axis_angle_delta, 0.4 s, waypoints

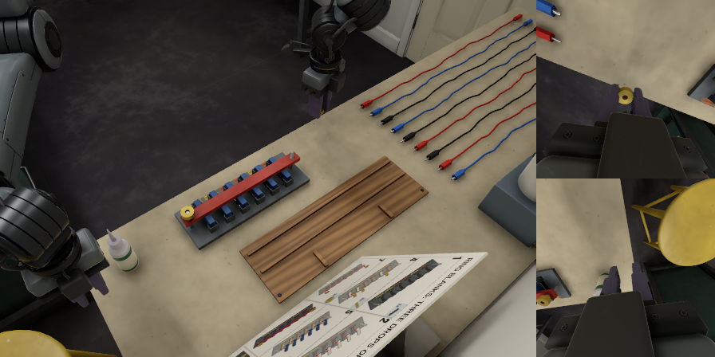R 405 -312 103, 0 0 -100, 14 -99 0, 22. L 184 262 58, 1 0 -100, 37 -93 0, 23. Base. Camera 747 -177 710, -53 28 -80, 47 88 0

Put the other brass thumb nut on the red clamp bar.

right position: 0.0 0.0 0.0
left position: 0.4 -0.5 2.2; rotation: 0.00 0.00 1.00 18.9; gripper: 0.0
base: 0.0 0.0 0.0
